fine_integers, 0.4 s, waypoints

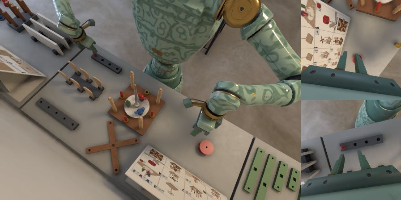R 290 -323 125, -26 1 -97, 0 100 1, 40. L 416 328 229, 29 -1 -96, -95 -8 -29, 24. Base. Camera 642 237 832, -36 -18 -92, -54 84 5
29039,-32282,12469,-3,-28789,-131,3973,41629,32776,22922,-21564,19857,-3293,2378,0,0,0

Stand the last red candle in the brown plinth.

27329,-35132,9347,2363,-28648,279,3973,41645,32796,22923,-21564,19854,-3283,2378,5,-16,-1
